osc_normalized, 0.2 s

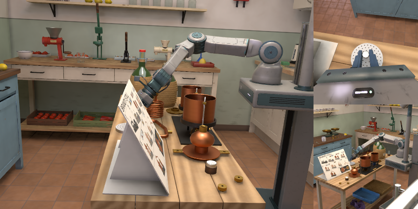R 740 268 838, 62 25 -75, 38 -93 0, 19. Base. Camera 543 1585 1231, 5 -97 -25, -100 -7 5

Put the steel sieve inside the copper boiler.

[-0.017, 0.001, 0.193, 0.000, 0.000, 0.000, 1.00, 0.000, 0.000, 0.000]
